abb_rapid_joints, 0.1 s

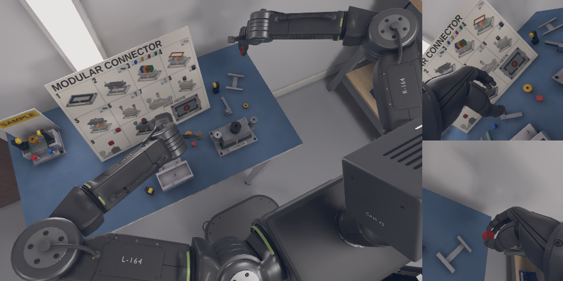R joints 107 26 -119 82 76 -65 84, 633 -147 988, -9 4 -100, 92 -38 -10, 16, tips 12 26 105, 20 54 106, 5 54 105, -8 35 48, -18 34 43. L joints 116 61 -125 132 52 -59 78, 462 197 978, 0 0 -100, -99 11 0, 45, tips 13 -11 104, 20 -68 105, 5 -68 105, -8 -34 55, -18 -33 50. Torso joints 724. Base. Camera 151 245 1711, 30 -19 -94, -44 -90 4
T_ROB_R: MoveAbsJ [107.4,26.1,-119.3,82.4,75.9,-64.9,84.2], vmax, fine, tool0;
T_ROB_R: g_MoveTo 15.7;
T_ROB_R: Set_thumb [12.3,25.8,104.7];
T_ROB_R: Set_index [20.4,53.7,105.6];
T_ROB_R: Set_middle [5.3,54.5,105.3];
T_ROB_R: Set_ring [-8.0,34.7,48.2];
T_ROB_R: Set_little [-17.9,34.1,43.2];
T_ROB_L: MoveAbsJ [115.5,60.5,-125.3,132.3,52.4,-59.0,78.2], vmax, fine, tool0;
T_ROB_L: g_MoveTo 44.8;
T_ROB_L: Set_thumb [12.7,-10.6,104.3];
T_ROB_L: Set_index [19.6,-67.6,105.3];
T_ROB_L: Set_middle [4.8,-68.3,105.3];
T_ROB_L: Set_ring [-8.0,-34.0,55.4];
T_ROB_L: Set_little [-18.2,-32.9,50.3];
Set_torso [724.4];
Set_base [0.0,0.0,0.0];

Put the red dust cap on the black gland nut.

T_ROB_R: MoveAbsJ [109.3,28.6,-118.0,94.1,76.7,-64.9,83.4], vmax, fine, tool0;
T_ROB_R: g_MoveTo 0.8;
T_ROB_R: Set_thumb [14.5,42.1,99.1];
T_ROB_R: Set_index [18.5,44.7,102.8];
T_ROB_R: Set_middle [5.1,46.5,102.3];
T_ROB_R: Set_ring [-9.0,35.6,47.2];
T_ROB_R: Set_little [-17.8,34.6,42.7];
T_ROB_L: MoveAbsJ [115.4,61.0,-125.5,132.0,52.0,-58.7,77.8], vmax, fine, tool0;
T_ROB_L: g_MoveTo 45.1;
T_ROB_L: Set_thumb [13.0,-10.4,104.4];
T_ROB_L: Set_index [19.7,-67.5,105.3];
T_ROB_L: Set_middle [5.0,-67.7,105.3];
T_ROB_L: Set_ring [-8.0,-34.0,55.2];
T_ROB_L: Set_little [-17.9,-32.9,49.6];
Set_base [0.2,-0.1,0.0];
